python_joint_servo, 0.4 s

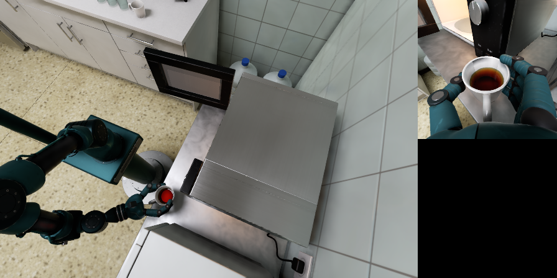R joints 149 37 140 -74 14 -1, -79 -425 962, 68 -68 -28, -70 -71 0, 63, tips 0 -44 144, 35 28 146, 12 39 147, -12 37 147, -35 34 146. Camera -60 -609 1752, 32 14 -94, 39 -92 0
arm.servo_j([2.594, 0.649, 2.440, -1.296, 0.247, -0.019])
arm.gripper.move(0.063)
arm.move_thumb(0.000, -0.044, 0.144)
arm.move_index(0.035, 0.028, 0.146)
arm.move_middle(0.012, 0.039, 0.147)
arm.move_ring(-0.012, 0.037, 0.147)
arm.move_little(-0.035, 0.034, 0.146)

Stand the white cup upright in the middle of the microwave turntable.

arm.servo_j([2.515, 0.605, 2.482, -1.295, 0.284, -0.028])
arm.gripper.move(0.049)
arm.move_thumb(0.000, -0.031, 0.143)
arm.move_middle(0.012, 0.029, 0.146)
arm.move_ring(-0.012, 0.029, 0.146)
arm.move_little(-0.035, 0.031, 0.146)
